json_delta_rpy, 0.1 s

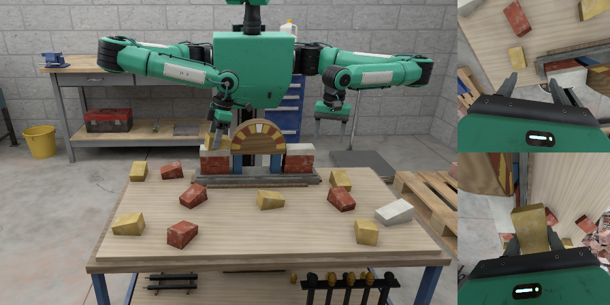R 470 -164 204, 7 -24 -97, 96 26 1, 52. L 451 236 206, 0 0 -100, -38 -93 0, 70. Base. Camera 1513 -154 661, -90 4 -43, 4 100 0

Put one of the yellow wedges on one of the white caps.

{"right": {"position": {"x": -18.0, "y": -2.6, "z": 2.6}, "rotation": {"roll": 0.0, "pitch": 0.2, "yaw": -4.0}, "grip": 0.38}, "left": {"position": {"x": 3.2, "y": 16.5, "z": -18.0}, "rotation": {"roll": -0.1, "pitch": 0.1, "yaw": 5.4}}}
